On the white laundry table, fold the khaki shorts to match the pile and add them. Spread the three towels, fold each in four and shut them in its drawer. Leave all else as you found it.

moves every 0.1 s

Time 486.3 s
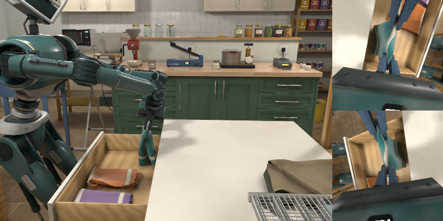C516 R479614567479589541597524498007e432541503 L479615588477592469403476502009e436568656

R489502501 L489503505
R489503501 L490503505
R489503501 L491503505
R489504501 L491503505
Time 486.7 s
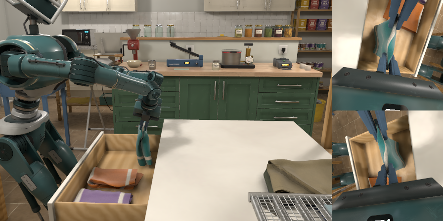C516 R474614568479589541597523498007e431540501 L474615589477592469403476502009e435570660

R489504501e499497497 L491504505
R490505501e500496499 L491505505
R489505501 L490505505
R489505501 L490505505
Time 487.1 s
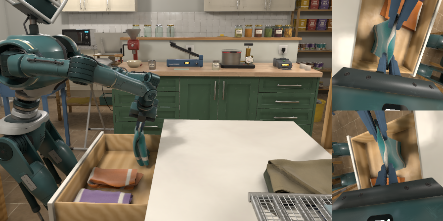C516 R469616570479589541597523498007e430539499 L469617590477592469403476502009e433572663

R489505501 L490505504
R489505501 L491505504
R489506501 L490505505
R489506501500500500500 L490506505500500499500
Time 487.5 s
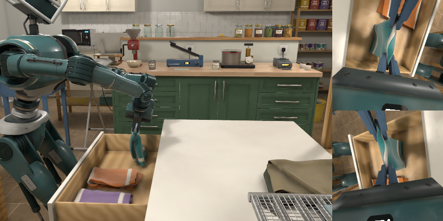C516 R465617571479589541597523498007e429539498 L465618591477592469403476502009e431574667

R488506501 L490506504
R488506500499500499500 L489506504
R488507500 L489506504501499499500
R487507501499499499500 L489506504
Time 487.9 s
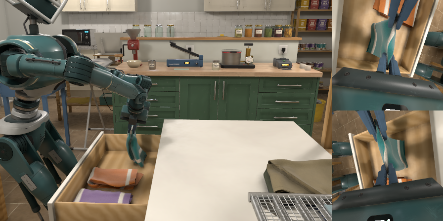C516 R460620572481589542598522498007e429539496 L460620592478593469402478502009e428576670

R487507500 L489506504500499499500
R488506500 L489507504500500499500
R492504499499500500500 L493504503
L498502502
